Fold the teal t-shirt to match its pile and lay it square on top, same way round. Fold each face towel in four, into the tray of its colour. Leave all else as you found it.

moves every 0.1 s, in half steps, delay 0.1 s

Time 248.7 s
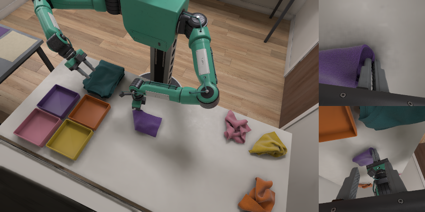C560 R414706419560577476537500593046e340661515 L476760393499599490516510598003e562680370

hold
hold
L501488502500502500504
L501476502502502501500e499482498
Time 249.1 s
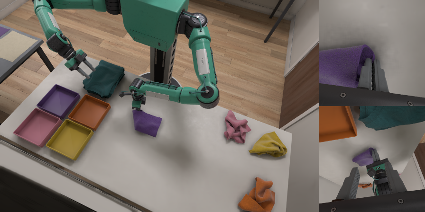C560 R414706418560577476537500593046e340661515 L476759393499600490517510598003e562680370

L501470502504502501500
L501470502
L503470503502502499500
L503470503504502499500
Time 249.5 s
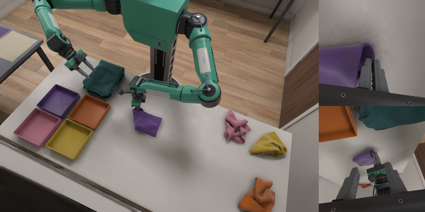C560 R414706419560577476537500593046e340661515 L476753393499600493518507598003e562676370

L501470502504502499500
L502468501
R504490495497500495500 L501458496502502499500
R505484491495500488500 L501448490504504499500
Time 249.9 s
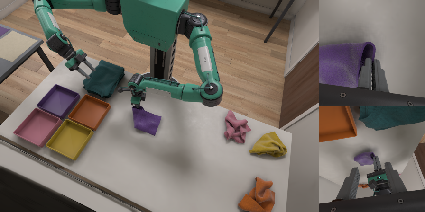C560 R414705418561576476537500593046e340661515 L476746393499600495519505598003e563672369

R507480490496500486500 L500444485504506499500
R507480490495500488500 L502444486502506499500
R508478488493500488500 L502442486502504501500e506466500
R508478488494500486500 L502442486502504501500
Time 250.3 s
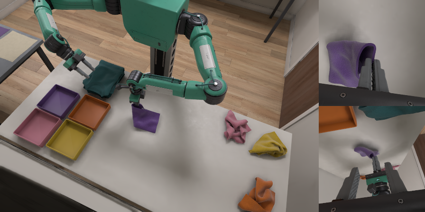C560 R415701415568569473537500593046e340663515 L476735390499600497523503597003e565666369

R507480490496500486500 L502442486502506499500
R507480490496500486500 L502442486502506499500
R508480488493500488500 L500442485502504499500
R508480488493500488497 L500440485502504501500
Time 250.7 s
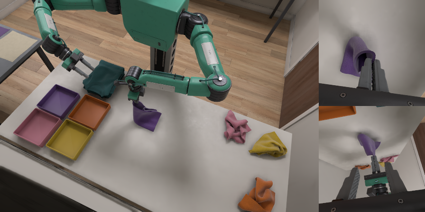C560 R416697413574561471537500593046e340664515 L476723387500600499526501597003e567660369

R511476484494500486500 L498438487502506501500
R516472480494500484497 L493436488500506500500e491468502
R519472477494500484500 L491436489e485466502
R518470474492500483500 L488434490500504500500e485468502
